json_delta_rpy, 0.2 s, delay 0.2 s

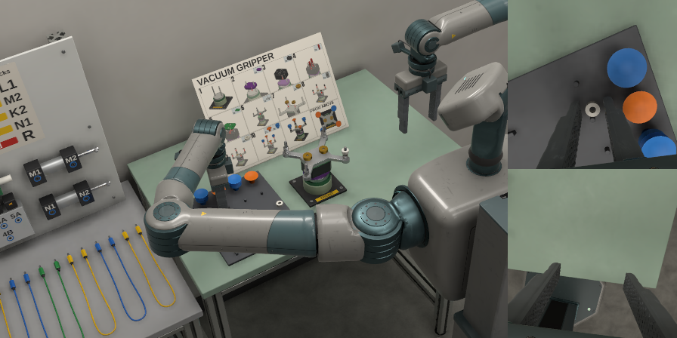R 446 -100 178, 0 0 -100, 9 -100 0, 84. L 551 443 22, 0 0 -100, 99 -16 0, 30. Base. Camera -773 725 1355, 71 -21 -67, -37 -92 -11

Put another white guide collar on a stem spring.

{"left": {"position": {"x": -0.4, "y": -0.8, "z": -0.5}, "rotation": {"roll": 0.0, "pitch": 0.2, "yaw": 0.0}, "grip": 0.00}}
